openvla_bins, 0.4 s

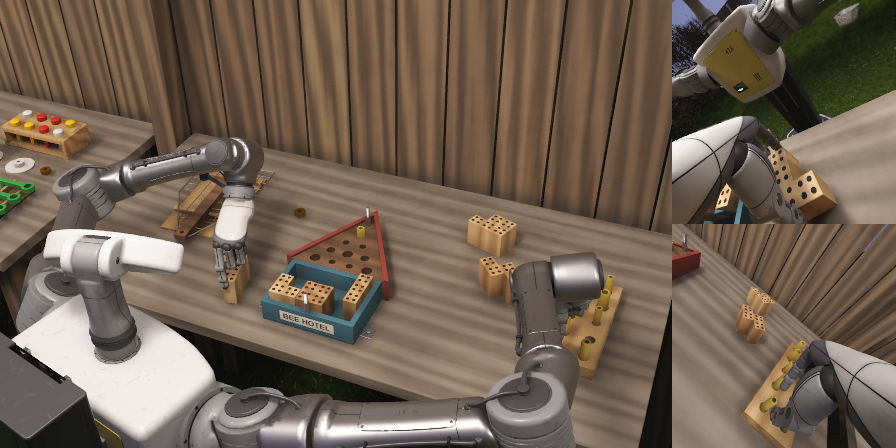R 413 184 1551, 4 80 59, 34 -57 75, 14, tips 15 29 134, 16 72 136, 7 47 80, -10 44 71. L -219 90 1772, 4 80 60, 17 -60 79, 56, tips 11 -2 134, 16 -100 136, 7 -47 72, -11 -44 63. Base. Camera 1188, -4 -80 -60

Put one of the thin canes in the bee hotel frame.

128 128 128 128 128 128 34 128 128 128 128 128 128 128 128 128 128 128 128 137 101 111 126 98 106 100 128 128 128 128 128 128 128 127 126 128 127 126 128 128 128
